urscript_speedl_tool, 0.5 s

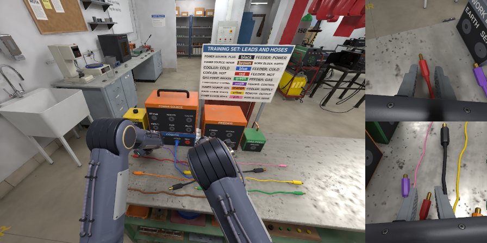R 251 616 467, 68 72 15, 22 0 -98, 26. L -266 615 540, -62 71 33, 47 0 88, 26. Base. Camera 690, 0 59 81, 100 0 0

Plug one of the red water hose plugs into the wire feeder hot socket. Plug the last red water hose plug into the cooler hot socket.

speedl(in_tool([-0.029, -0.013, -0.011, -0.41, 0.02, 0.41]), a=5) # right
rq_move(194) # right
speedl(in_tool([0.019, 0.001, 0.037, 0.39, 0.01, -0.39]), a=5) # left
rq_move(194) # left
set_base([0.000, 0.000, 0.000])
